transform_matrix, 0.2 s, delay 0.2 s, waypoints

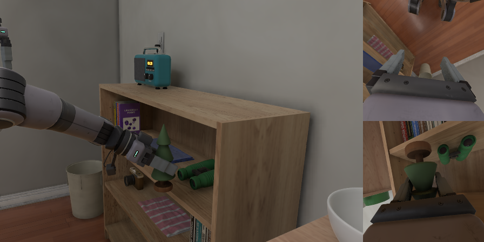R 268 -673 752, 39 -78 -49, 89 45 0, 59. L 339 -44 1000, 0 0 -100, 0 100 0, 94. Camera -438 -872 1037, 95 23 -21, 24 -97 3
right matrix: -0.225 0.891 0.394 0.268 0.436 0.454 -0.777 -0.673 -0.871 -0.003 -0.491 0.752; gripper: 0.059
left matrix: -1.000 -0.001 0.000 0.339 -0.001 1.000 -0.002 -0.044 0.000 -0.002 -1.000 1.000; gripper: 0.094

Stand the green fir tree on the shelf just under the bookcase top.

right matrix: -0.233 0.884 0.405 0.268 0.435 0.468 -0.769 -0.730 -0.870 -0.003 -0.494 0.718; gripper: 0.056
left matrix: -1.000 0.000 0.000 0.339 0.000 1.000 -0.001 -0.044 0.000 -0.001 -1.000 1.000
